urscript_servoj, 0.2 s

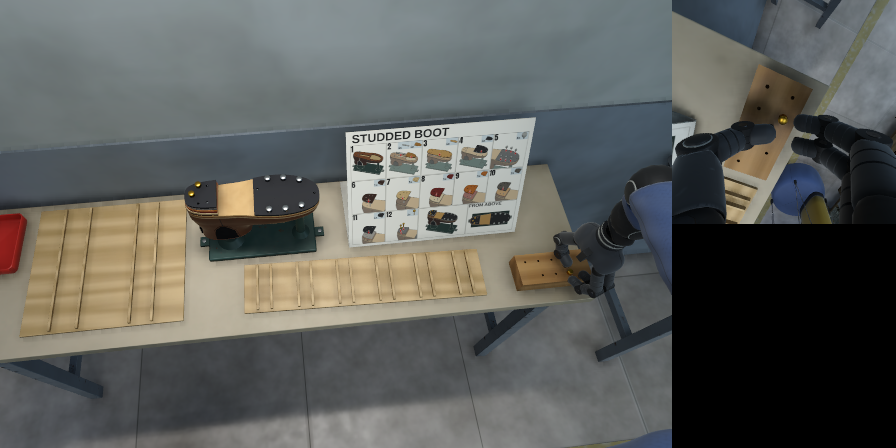R joints 107 82 -131 73 -66 8 -118, 556 -927 842, 0 0 -100, -94 -34 0, 19, tips 0 -21 158, 15 20 161, -15 20 160. Torso joints 755. Base. Camera 197 -319 1898, 45 -7 -89, -12 -99 2
servoj([1.8589, 1.4369, -2.2859, 1.2785, -1.1589, 0.1469, -2.0580])
rq_move(224)
set_thumb([0.000, -0.021, 0.158])
set_index([0.015, 0.020, 0.161])
set_middle([-0.015, 0.020, 0.160])
set_torso([0.755])
set_base([0.000, 0.000, 0.0000])

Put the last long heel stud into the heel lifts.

servoj([1.8339, 1.4197, -2.2902, 1.2646, -1.1424, 0.1623, -2.0517])
rq_move(223)
set_index([0.015, 0.021, 0.161])
set_base([0.000, 0.000, 0.0001])
